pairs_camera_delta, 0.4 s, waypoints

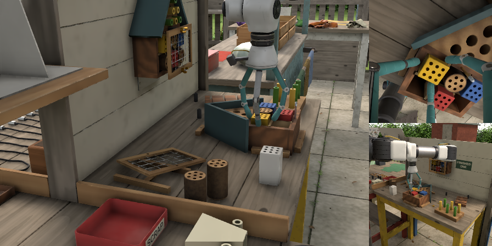R 207 -12 1142, 5 92 38, 35 -37 86, 58, tips 0 -30 199, 33 20 199, -32 19 200. Base. Camera 1310, -2 -94 -34

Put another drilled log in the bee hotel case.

position x=-1 y=-11 z=-5 grip=+3 thumb thumb_x=+0 thumb_y=-6 thumb_z=+1 index index_x=+0 index_y=-1 index_z=+0 middle middle_x=+0 middle_y=+0 middle_z=+0 | base forward=+0 left=+0 turn_left=+0.0
